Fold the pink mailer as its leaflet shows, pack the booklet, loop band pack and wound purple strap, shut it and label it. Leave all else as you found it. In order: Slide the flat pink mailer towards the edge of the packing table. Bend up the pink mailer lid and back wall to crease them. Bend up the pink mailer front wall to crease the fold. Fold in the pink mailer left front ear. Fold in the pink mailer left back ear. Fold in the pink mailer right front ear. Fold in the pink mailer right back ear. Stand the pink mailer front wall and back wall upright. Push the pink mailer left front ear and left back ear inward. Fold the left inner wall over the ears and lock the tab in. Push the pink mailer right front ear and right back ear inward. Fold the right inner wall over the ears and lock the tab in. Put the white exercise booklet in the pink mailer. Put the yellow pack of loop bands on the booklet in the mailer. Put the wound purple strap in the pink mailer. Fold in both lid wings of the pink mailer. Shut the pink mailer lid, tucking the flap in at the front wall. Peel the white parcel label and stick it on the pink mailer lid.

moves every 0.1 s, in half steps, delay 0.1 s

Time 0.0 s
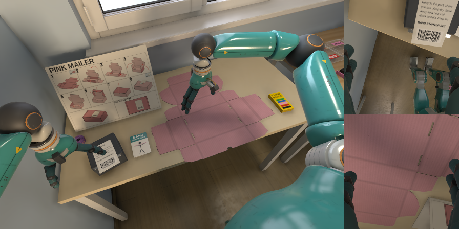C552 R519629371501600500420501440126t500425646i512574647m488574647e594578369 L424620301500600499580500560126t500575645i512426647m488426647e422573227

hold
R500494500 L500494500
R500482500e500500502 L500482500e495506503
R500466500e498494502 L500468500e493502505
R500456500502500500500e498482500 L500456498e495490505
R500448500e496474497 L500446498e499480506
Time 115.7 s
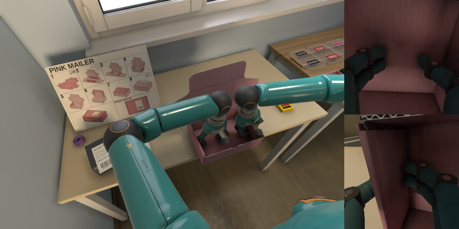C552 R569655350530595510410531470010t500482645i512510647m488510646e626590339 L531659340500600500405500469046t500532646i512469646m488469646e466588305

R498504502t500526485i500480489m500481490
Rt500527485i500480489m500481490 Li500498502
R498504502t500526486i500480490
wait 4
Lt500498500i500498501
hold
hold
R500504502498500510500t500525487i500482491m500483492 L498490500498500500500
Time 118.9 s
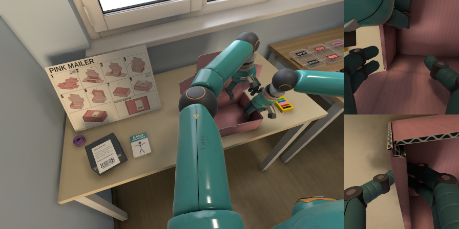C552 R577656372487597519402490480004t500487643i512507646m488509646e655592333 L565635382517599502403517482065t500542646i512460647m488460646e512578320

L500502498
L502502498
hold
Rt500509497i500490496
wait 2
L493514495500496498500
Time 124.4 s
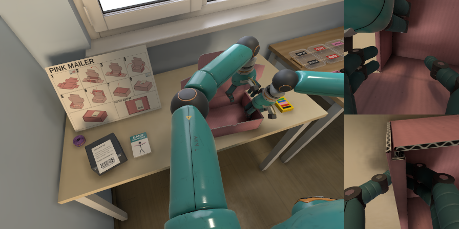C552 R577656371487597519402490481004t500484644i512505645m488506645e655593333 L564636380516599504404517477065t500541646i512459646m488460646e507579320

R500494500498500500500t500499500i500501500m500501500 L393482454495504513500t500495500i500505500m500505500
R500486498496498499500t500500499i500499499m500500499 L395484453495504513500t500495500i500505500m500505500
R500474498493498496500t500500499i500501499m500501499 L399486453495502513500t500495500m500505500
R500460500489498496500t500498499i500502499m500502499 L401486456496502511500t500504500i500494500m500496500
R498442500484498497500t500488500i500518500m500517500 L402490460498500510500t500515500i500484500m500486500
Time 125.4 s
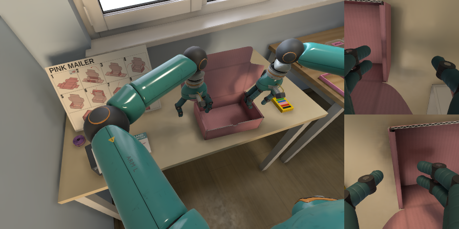C552 R577637371489599499403489480047t500465645i512530646m488530646e651583336 L511632358500600500403500477087t500553646i512449647m488449647e462573304

R500490500t500503500 L411516474500494500500
L411518474500496500500
L413520475500496500500
L415520475500496500500e461492451
Re502494500 L415522475500496502500e465490450
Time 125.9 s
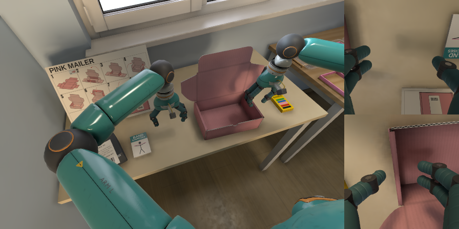C552 R577635371490599498403489480044t500469645i512530646m488530646e650582337 L487637351500600500404500473088t500553646i512449647m488448647e447574290

L413522475500496502500e469494453
L413520475500496500500e471494451
L413522475500496500500
L413520475500496500500
L419522476500496500500
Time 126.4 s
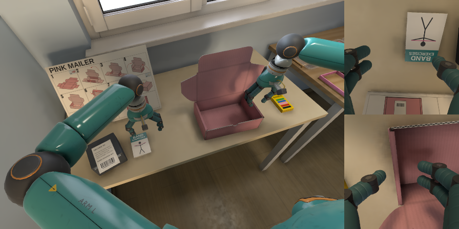C552 R577635371490599498403489480044t500469645i512530646m488530646e650581337 L464643344500600500405500470088t500553646i512449647m488448647e439572276

L450512486500496500500
L483504495
hold
hold
L500506500
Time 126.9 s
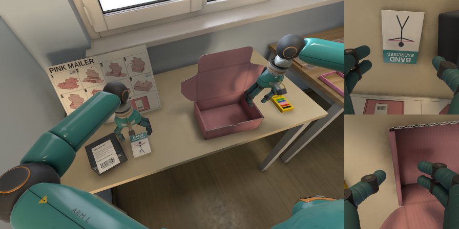C552 R577635371490599498403489480044t500469645i512530646m488530646e650581337 L455645342500600500405500468088t500553646i512449647m488448647e436572271

L500534502
L500562502500502502500
L500564502
L498548502
L500530500
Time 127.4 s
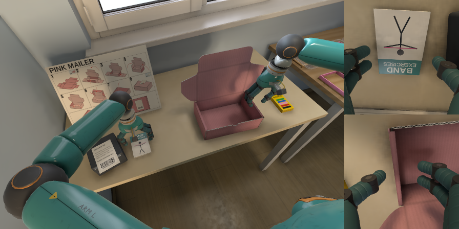C552 R577635371490599498403489480044t500469645i512530646m488530646e650581337 L455656342500600500405499468088t500553646i512449647m488448647e437576272

L500518500
L500510500
L500508500
hold
Lt500494500i500505500m500504500
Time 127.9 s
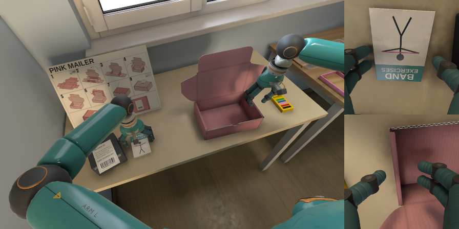C552 R577635371490599498403489480044t500469645i512530646m488530646e650581337 L455660342500600500405500469088t500553646i512448646m488448647e437579273

L500506500t500486500i500513500m500512500
Lt500487500
Li500513500m500512500
Lt500504500i500508501m500512500
Lt500503500i500502500m500502500
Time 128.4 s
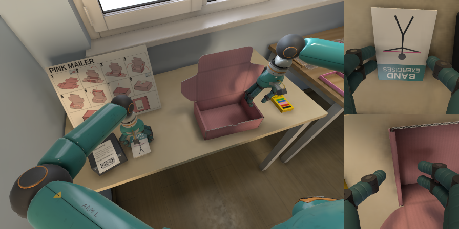C552 R578635371490599498403489480044t500469645i512530646m488530646e650581337 L455660342500600500405500468071t500545646i512457646m488457647e437579273

Lt500498500i500503500m500502500
L496506497t500493500i500504500
hold
Lt500492500i500508500m500506500
L498506498
Lm500507500
Li500508500
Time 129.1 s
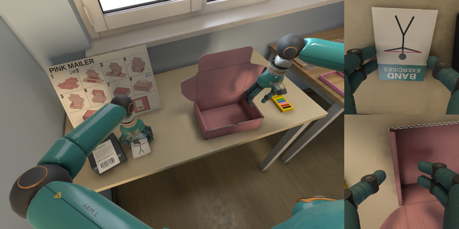C552 R577635371490599498403489480044t500469645i512530646m488530646e650581337 L455660342500600500405500468070t500545646i512458646m488458647e437579273

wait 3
R536498523500500498500t500491500i500509500m500509500 L500494498
R575498545501498494500t500483500i500517500m500517500 L504482501
R592504551502496492500i500515500 L519468506500500500500
R591512547501496494500 L535462511
R589520542501498494500 L554460517500502500500
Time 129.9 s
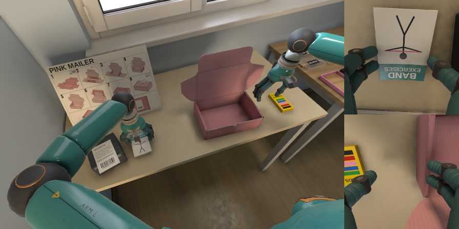C552 R593635380494600498403493478074t500454645i512545647m488545646e655580335 L457655343500600500405500468069t500545646i512459647m488459647e437577273

R586528540504498493500 L573460523
R577536534504498493500e525502489 L587458525498502500500
R568536528501498494500 L592456529498502500500
R551526520501498496500 L596456529500504498500
R534520513 L598458530500504498500e540492557
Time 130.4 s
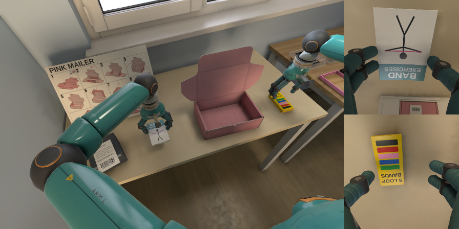C552 R614643389499600499403499476077t500452645i512547646m488547646e662581332 L479644350500600500404500470069t500545646i512459647m488459647e443577283

R517510507 L598460530
R505502503500500498500 L598466530498502500500
L600476532500504500500
L600484532500504500500
L601494534
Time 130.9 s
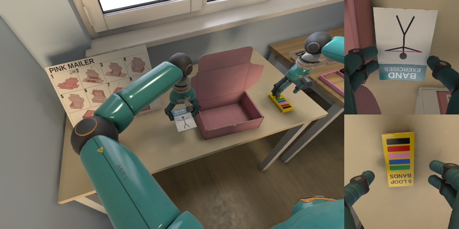C552 R617645390500600500403500476077t500452645i512547646m488547646e663582332 L505635358500600500404500474069t500545646i512459647m488459647e456576299

L603500537500502500500e580502557
L603504537500504498500e584500551
L599504534500504498500
R500502500 L590510530
L577514525502502500500
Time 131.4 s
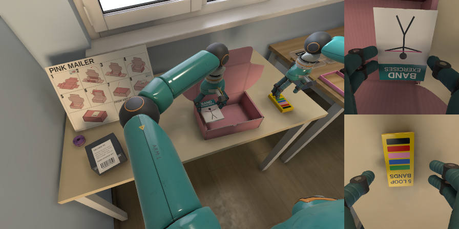C552 R617645390500600500403500476077t500452645i512547646m488547646e663582332 L533635367500600499403500476069t500545646i512459647m488459647e478577313

L546510515
hold
hold
hold
R502530498 L500538500t500491499m500506499
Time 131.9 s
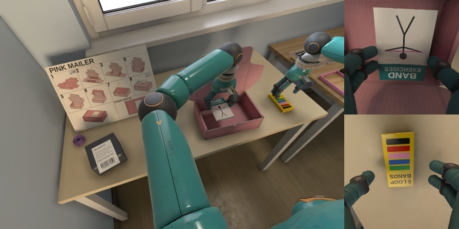C552 R617645390500600500403500476077t500452645i512547646m488547646e663582332 L541637370500600500403500477069t500545646i512459647m488459647e488578317

R506556499t500505500i500496500m500495500 L500574500t500490499i500508499m500507499
R504562499t500513500i500488500m500487500 L498584500500502500500t500489499m500508499
R502546500502500500500i500488500 L498570502i500509499
R502530498t500512500i500488500m500488500 L498552500
R502516500t500511500i500488500m500488500 L500536500t500492500i500506500m500506500e504512499
